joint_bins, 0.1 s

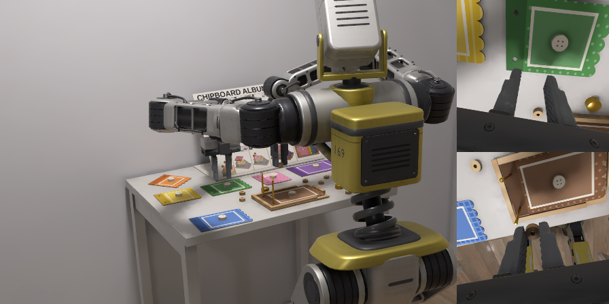R joints 107 3 -104 100 -74 75 -95, 341 59 131, -1 -1 -100, 13 -99 1, 17. L joints 88 35 -98 83 -90 81 -132, 508 180 57, 0 0 -100, 0 -100 0, 29. Torso joints 331. Base. Camera -1177 674 653, 92 -28 -29, -31 -95 -5

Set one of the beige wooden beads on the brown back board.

127 123 129 123 128 129 128 20 128 128 128 128 128 128 128 68 128 128 128 128
